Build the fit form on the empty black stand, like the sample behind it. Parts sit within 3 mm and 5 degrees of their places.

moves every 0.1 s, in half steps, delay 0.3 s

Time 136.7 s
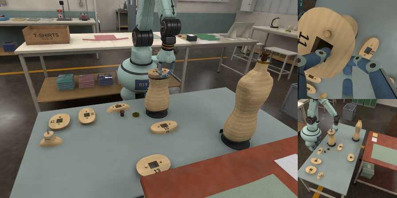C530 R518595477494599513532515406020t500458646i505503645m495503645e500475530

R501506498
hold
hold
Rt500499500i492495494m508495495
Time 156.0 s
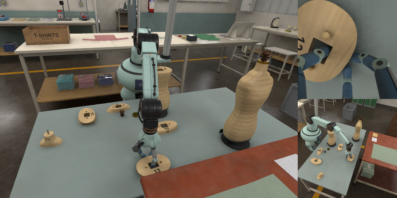C530 R500658395499600502461498592037t500454647i515508647m485509647e497552469

Rt500506499i495496497m506496497
Rt500516496i487491490m514491490
Rt500525493i480487483m521487483
Rt500526492i481486484m520486483
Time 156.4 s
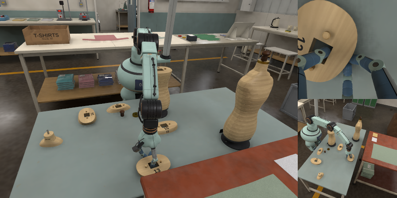C530 R500658395499600502461498592029t500455647i509506647m490506648e497552469

hold
Rt500524493i480486484m521486483
hold
R500498500
R500486500500498500500
R501470503500494500500
R500448507500482500500
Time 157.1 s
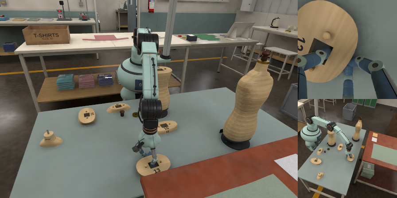C530 R500659395499600502461498592022t500459646i505506644m495506644e497553469

R504428514500470500500
R506408522500456500500
R507400532500446500500
R507400539500438500500
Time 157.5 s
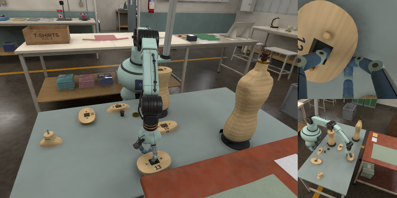C530 R501652395498600502455498589022t500458646i505506644m495506644e497547470

R507404543501432498500
R509410545501428498500
R509418545500428500500
R508424546500430500500
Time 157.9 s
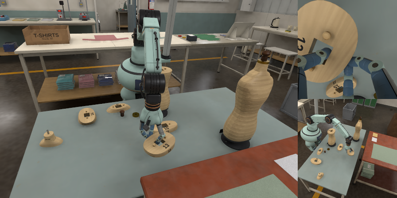C530 R502632402498600501424498565022t500458646i505506644m495506644e498525476

R509426547501430498500
R509430547503430499500
R510432550502428501500
R511434553500428500500
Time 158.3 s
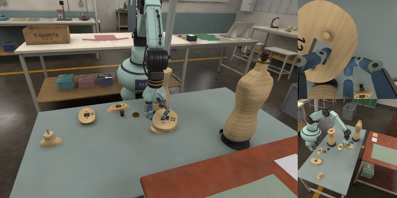C530 R504616410498600500403498523022t500458646i505506644m495506644e498507487

R510436554500428500500
R510438557503428499500
R511442560503428499500
R513446565502428501500
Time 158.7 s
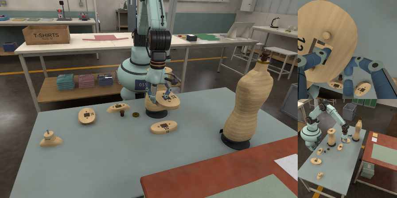C530 R506599422499600499407498464022t500458646i505506644m495506644e499494499

R514448571502430501500
R515454576502430501500
R518460585502428501500
R519470594503430499500
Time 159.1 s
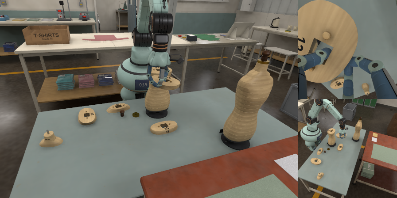C530 R508588434499600499434498425022t500458646i505506644m495506644e498483513

R520480600503432499500
R519494597502442501500
R519506590502452501500
R514514571503464499500
